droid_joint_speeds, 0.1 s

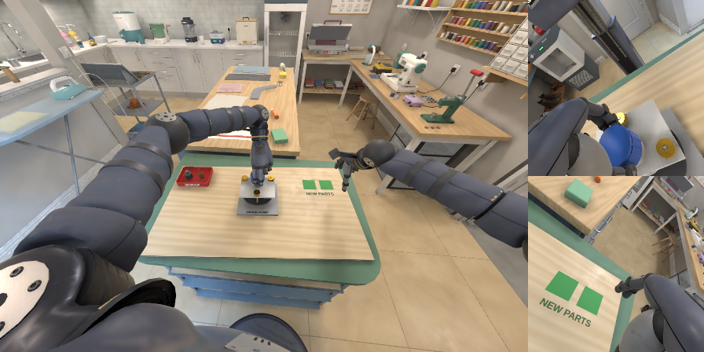R joints 82 25 -90 79 -123 58 -132, 667 -69 163, 0 0 -100, 97 26 -1, 96, tips 15 -12 123, 24 105 124, 6 106 125, -10 40 66, -22 39 60. L joints 89 29 -105 54 127 -101 -130, 554 230 157, 0 -1 -100, 89 45 0, 46, tips 18 -16 124, 23 -78 125, 5 -77 125, -10 -43 56, -22 -42 51. Torso joints 792. Base. Head 22 46. Camera 126 29 645, 65 26 -72, 38 -93 0

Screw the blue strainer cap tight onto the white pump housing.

[0.01, -0.04, 0.00, -0.03, 0.00, 0.02, 0.00, 0.00, 0.000, 0.000, 0.000, 0.000, 0.000, 0.000, 0.000, 0.000, 0.000, 0.000, 0.000, 0.000, 0.000, 0.000, 0.000, 0.01, -0.35, -0.08, -0.03, -0.78, -0.53, -1.57, 0.70, -0.016, -0.007, 0.000, 0.000, 0.000, 0.000, 0.000, 0.000, 0.000, 0.000, 0.000, 0.000, 0.000, 0.000, 0.000, -0.001, 0.000, 0.000, 0.00, 0.00, 0.00]
